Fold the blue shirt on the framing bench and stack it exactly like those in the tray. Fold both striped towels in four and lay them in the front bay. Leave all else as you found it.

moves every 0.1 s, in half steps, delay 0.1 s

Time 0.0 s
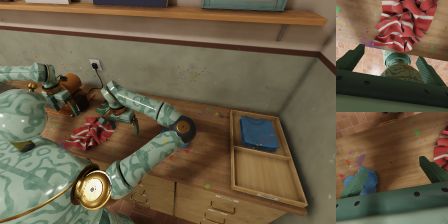C544 R446641363501600500404501529110e508600331 L369634388500600501596500472110e297587387

hold
R522494500501508497500
R558486500503518497500
R584480500505526496500 L499498498
R591478501504530494500
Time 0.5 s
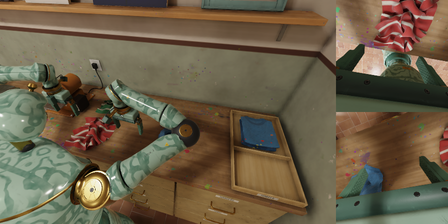C544 R451640363502600500406501535110e510600327 L369634388500600500596500472110e297587387

R590476502503530492500
R590476502503530492500
R593476501503530492500
R593478501503530492500
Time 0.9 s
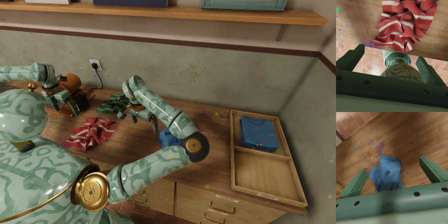C544 R472635364506600502417504556110e516600314 L369634388500600501596500472110e297587387

R591478501505530491500
R591476501505530491500
R591476501503530492500
R593476501503530492500
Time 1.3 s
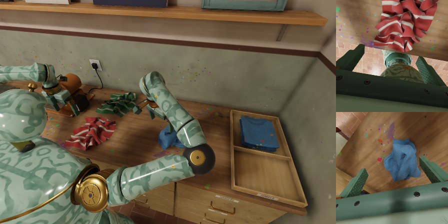C544 R491630364511599504431505572110e518600304 L369634388500600501596500472110e297587387

R593478501503530492500
R591476499505530491500
R591476499505530491500
R591476499503530492500
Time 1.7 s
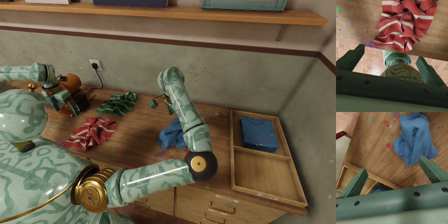C544 R509626364516599503448505585110e518600299 L369634388500600501596500472110e297587387

R593476501503530492500
R591476501505530491500
R591476499505530491500
R591476499503530492500
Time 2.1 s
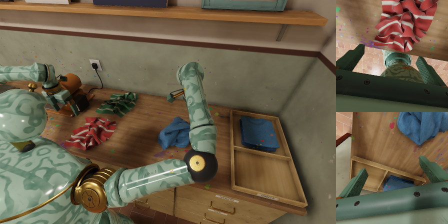C544 R526622365519598502465505593110e517598298 L369634388500600501596500472110e297587387

R591476499503530492500
R591476501505530491500
R591476499505528491500
R591476499503528492500
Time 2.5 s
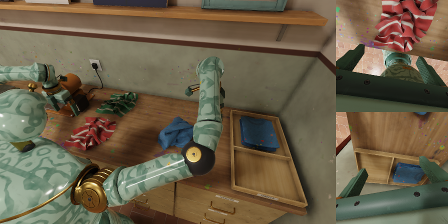C544 R546617365524597500488503599110e516595301 L369634388500600501596500472110e297587387

R591474499503530492500
R591476501503530490500
R567482500503522492500
R530490500502510495500
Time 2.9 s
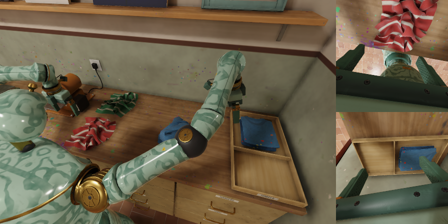C544 R565613365527596497509501600110e512591312 L369634388500600501596500472110e297587387

hold
R502496499
hold
hold
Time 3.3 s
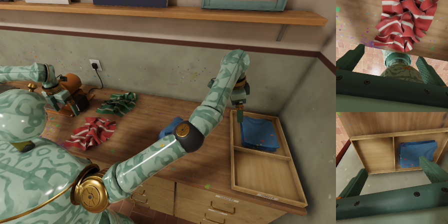C544 R567612365529596497511500599110e510590316 L369634388500600501596500472110e297587387

hold
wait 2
R497498499
hold
R498496496
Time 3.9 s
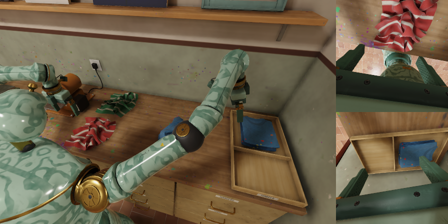C544 R567612365529596497511500599110e510590316 L369634388500600501596500472110e297587387

hold
hold
R475510519500504500500
R451520539500506500500e499500498
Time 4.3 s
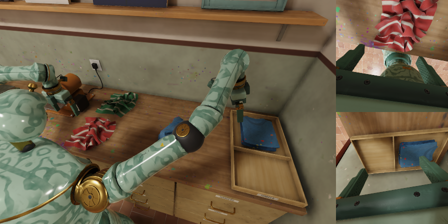C544 R567612365529596497511500599110e510590316 L369634388500600501596500472110e297587387

R436524550501506502500
R436522550501506502500
R438524549501506502500
R438524549501504502500
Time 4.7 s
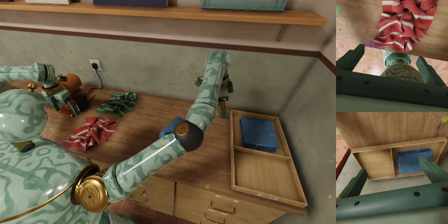C544 R554617375529596495516500599110e510590317 L369634388500600501596500472110e297587387

R438524549501504502500
R440522544501506502500
R462514529
hold
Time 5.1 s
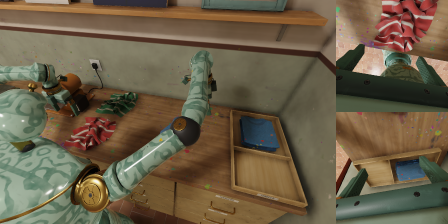C544 R542622385528596494520501598110e509592322 L369634388500600501596500472110e297587387

hold
hold
hold
hold
R467508509502502506500
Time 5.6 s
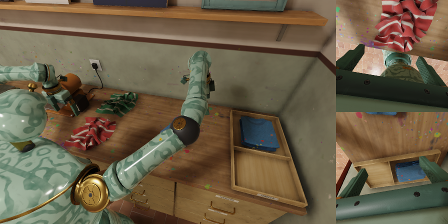C544 R542622385527596494520500598110e508592323 L369634388500600501596500472110e297587387

R435520520505502511500
R418526527503504514500
R420524526503504514500
R420524526503504514500
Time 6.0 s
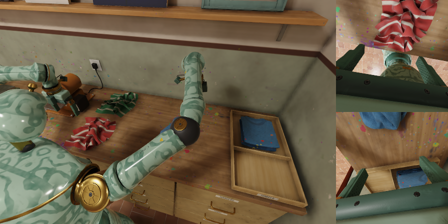C544 R531625389522598495522500598110e509593323 L369634388500600501596500472110e297587387

R420524526503504514500
R420524526503504514500
R418524527503504514500
R420524526503504514500
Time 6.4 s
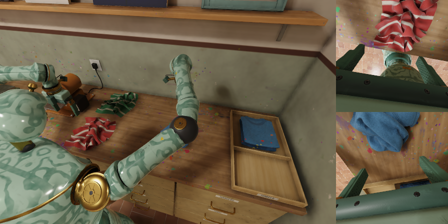C544 R515630394513599497525500597110e508596327 L369634388500600501596500472110e297587387

R420524526503504514500e496528528
R418524527503504514500
R426522524503504514500
R452514515
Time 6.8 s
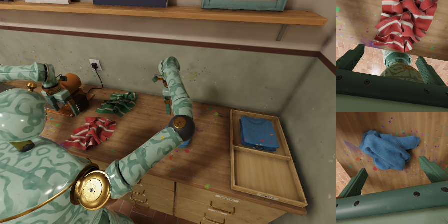C544 R498635400504600499528500596110e507601333 L369634388500600501596500472110e297586387

hold
hold
hold
hold
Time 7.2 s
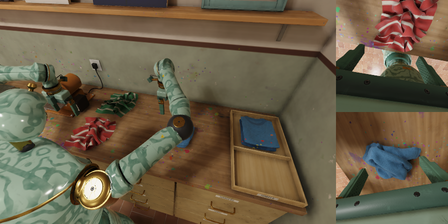C544 R492637402500600500529500596110e506603335 L369634388500600501596500472110e297586387

R504508505503514501497
R511518511505528502493
R517524515505536502500
R517524515503536503497
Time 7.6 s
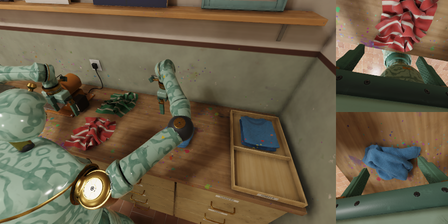C544 R493639403500600501538499593103e507604335 L369634388500600501596500472110e297586387

R514522514505536502500
R514522514505536502497
R516524513505536502500
R516524513503536503496
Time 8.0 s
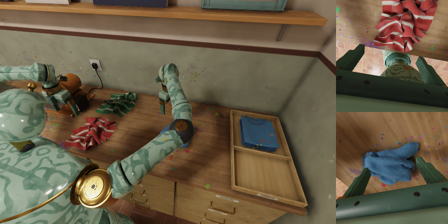C544 R497644407498600504560497580097e508609336 L369634388500600501596500472110e297586387

R516524513505536502500
R516522513504536500497
R516522513504536500500
R514522514503536503497
